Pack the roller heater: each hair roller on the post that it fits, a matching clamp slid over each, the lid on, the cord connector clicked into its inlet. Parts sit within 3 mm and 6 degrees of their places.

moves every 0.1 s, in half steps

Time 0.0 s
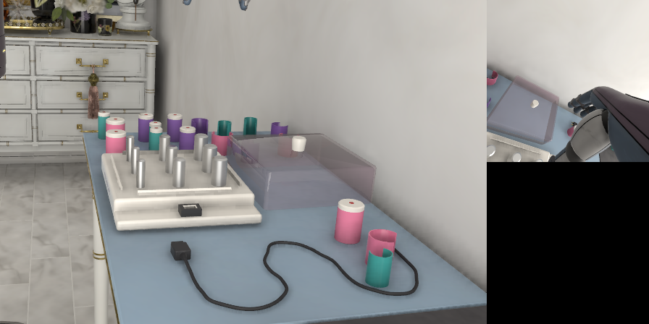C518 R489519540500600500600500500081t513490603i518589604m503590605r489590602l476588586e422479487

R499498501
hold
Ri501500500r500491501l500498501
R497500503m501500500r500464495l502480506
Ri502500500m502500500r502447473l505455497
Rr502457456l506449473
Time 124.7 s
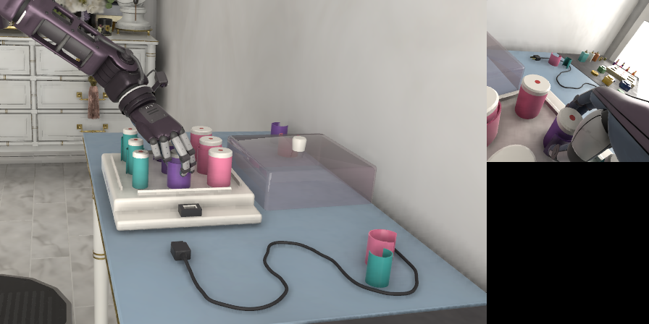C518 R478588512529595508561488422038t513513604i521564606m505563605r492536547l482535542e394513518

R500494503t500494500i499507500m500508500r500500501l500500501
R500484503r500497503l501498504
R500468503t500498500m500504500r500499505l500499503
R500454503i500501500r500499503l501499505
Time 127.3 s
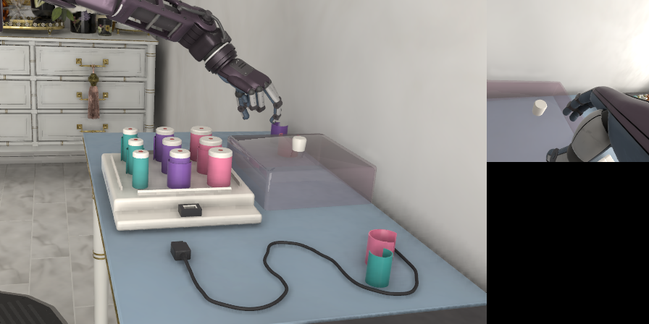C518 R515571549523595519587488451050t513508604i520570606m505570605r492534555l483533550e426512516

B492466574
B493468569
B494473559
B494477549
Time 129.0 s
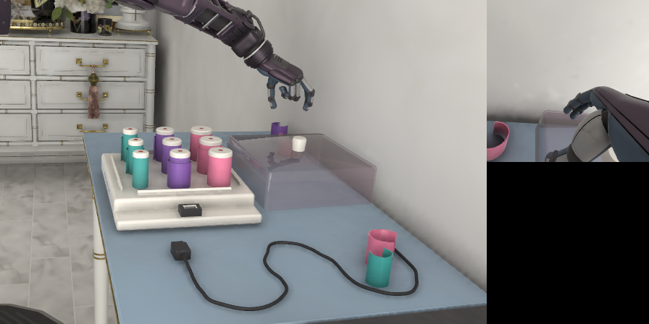C518 R530572581516596522596489475058t513504604i520575606m506575605r492534555l483533550e456512528

R508530556484496509500
R511540574480494513500
R512546584475492517500
R511546583475494517500
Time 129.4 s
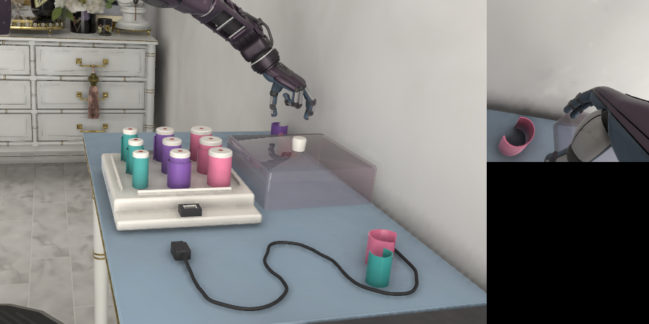C518 R532580594506599510598496480059t513504604i520575606m506575605r492534555l483533550e464511544

R508540574478494515500
R506530557484496509500
R504520540491498505500
R501510521
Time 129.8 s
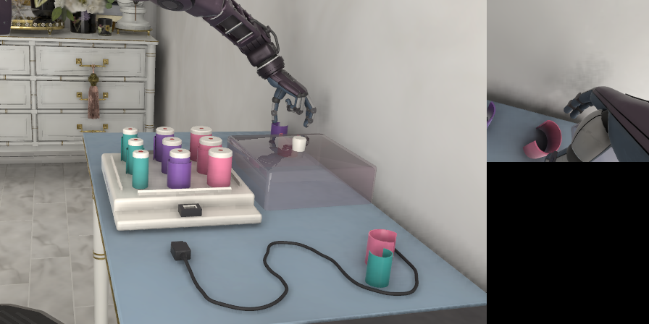C518 R533586604500600500598500482059t513504604i520575606m506575605r492534555l483533550e468513561

R500502508
hold
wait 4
R497498497
hold
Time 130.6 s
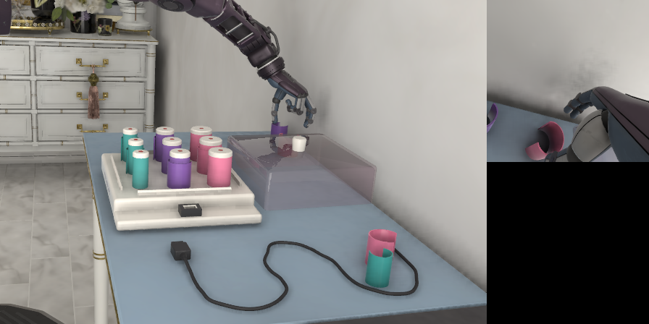C518 R533586604500600500598500482059t513504604i520575606m506575605r492534555l483533550e468514562

hold
hold
R497522500t500506500i500496500m500495500e502506514
R499546501499498501500
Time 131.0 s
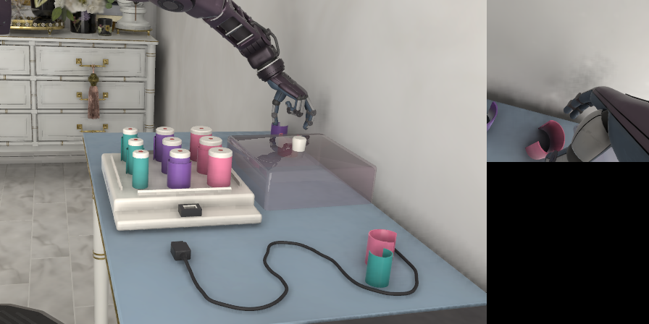C518 R533589604500600500598500482055t513506604i520573606m506573605r492534555l483533550e468514563

R499556501i500496500m500495500
R497548500t500505500i500496500m500495500
R497528500t500504500i500496500m500495500
Rt500504500i500495500m500495500
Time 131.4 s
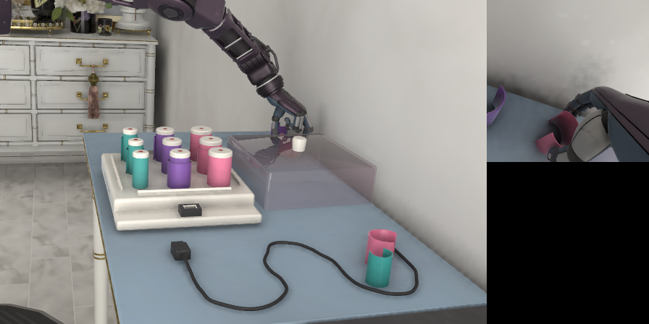C518 R533597604499600500599501483045t513511605i520569606m506568605r492534555l483533550e468518567

R497500500t500499500i500495500m499500500
R497500500t500503500i500499500m500499500
Rt500511499i500497499m500496499r500500499l500500499
R497498500t501519497i499494499m500492498r500500497l500500498
R497486500t501519497i499492499m500491498
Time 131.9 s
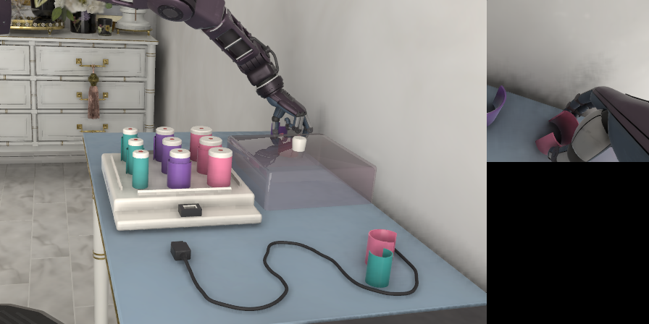C518 R533597604499600500599501483043t513512604i520568605m505567605r492534554l482533549e468518567

R494470497t501519497i499490499m500490498l501500498
R488448490m500489498r500500498l501500498
R475432476r500500498
R456428456r499500498l500500498
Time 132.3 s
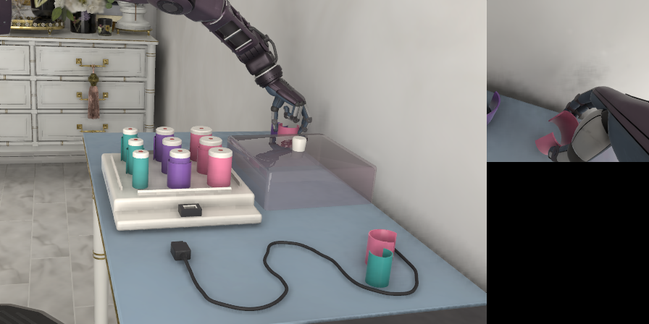C518 R532591603499600500599500483042t513512605i520567605m506566605r492534552l483533547e468514561

R440430435
R428440422r500500498l500500498
R421448418
R418456415
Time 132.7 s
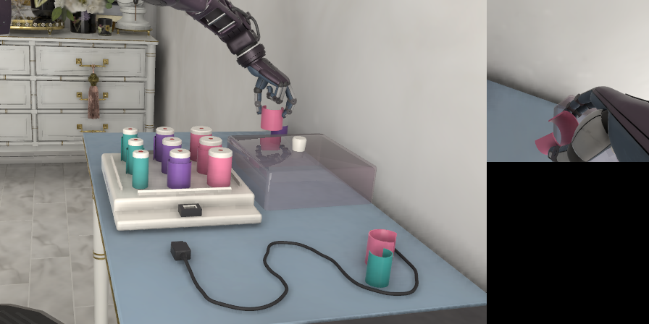C518 R521578591500600500599500483042t513512605i520567605m506566605r492533550l482533545e461510539

R417464413t502519497r500501499l500501499
R417468410e422526395
R417472413e416524400
R416478412e410512409
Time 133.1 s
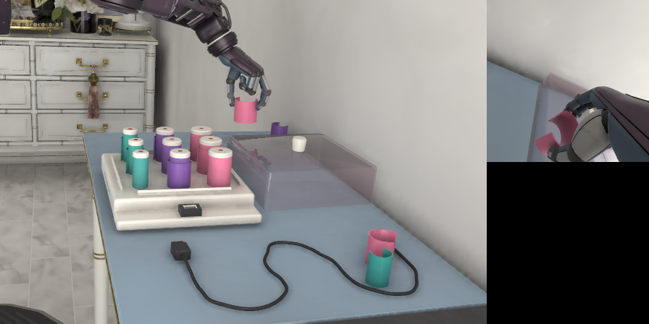C518 R504571573500600500599500483042t513512605i520567605m506566605r492534548l482534544e447514518

R417480413m499491498r499501499l500501499e407490417
R423484419e411472430
R432488429
R450498446
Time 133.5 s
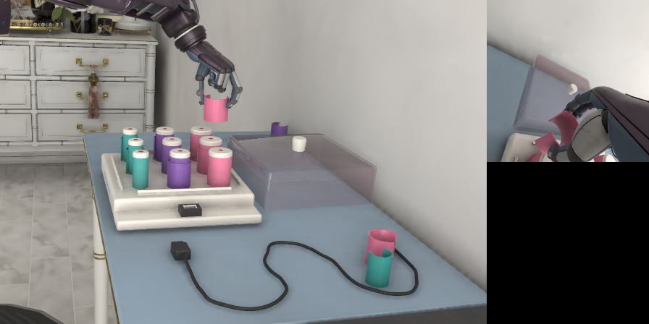C518 R491568559500600500599500483042t513512605i520567605m505566605r491535547l482535543e430511504

R466504463
R482508481
hold
hold
